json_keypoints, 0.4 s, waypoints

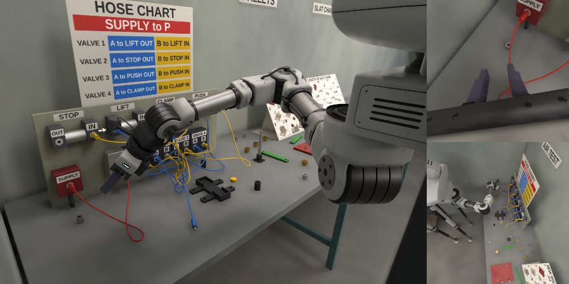R 715 257 153, 45 47 -76, 73 -68 1, 33. Base. Camera 100 467 504, 69 -63 -36, -67 -74 2
{"arm": {"points": [661.2, 200.9, 244.0, 695.6, 275.1, 152.3, 734.4, 239.1, 153.0]}, "base": [0.0, 0.0, 0.000]}

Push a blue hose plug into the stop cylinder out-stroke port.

{"arm": {"points": [655.1, 133.7, 227.1, 645.8, 211.8, 132.6, 697.5, 200.8, 133.3]}, "base": [-0.2, -0.4, 0.000]}
